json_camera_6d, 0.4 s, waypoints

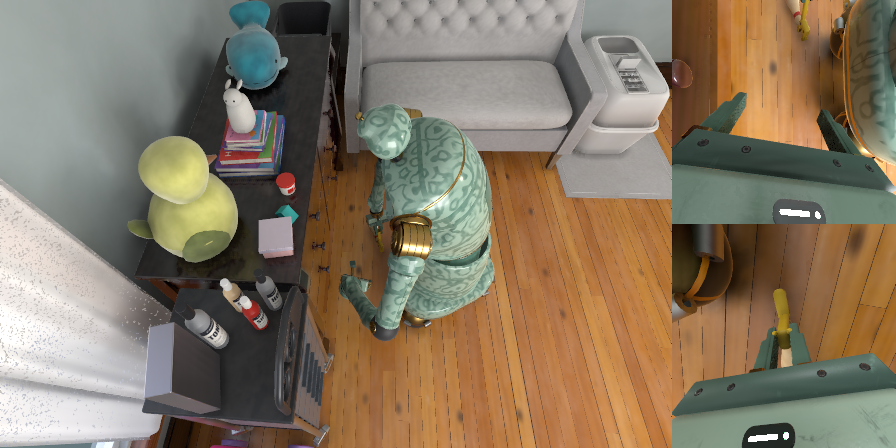R 227 42 1990, 15 75 65, -95 29 -12, 17. L 98 247 1668, 20 -2 98, 96 21 -19, 100. Camera 1833, -6 -53 -84
{"right": {"position": [0.227, 0.042, 1.990], "rotation": [0.274, 0.599, -0.753, -0.951, 0.288, -0.117], "gripper": 0.017}, "left": {"position": [0.098, 0.247, 1.668], "rotation": [0.199, -0.978, -0.057, 0.960, 0.206, -0.189], "gripper": 0.100}}

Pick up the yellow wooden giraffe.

{"right": {"position": [0.231, 0.043, 1.981], "rotation": [0.284, 0.658, -0.698, -0.950, 0.292, -0.111], "gripper": 0.000}, "left": {"position": [0.098, 0.247, 1.668], "rotation": [0.199, -0.978, -0.057, 0.960, 0.206, -0.189], "gripper": 0.100}}
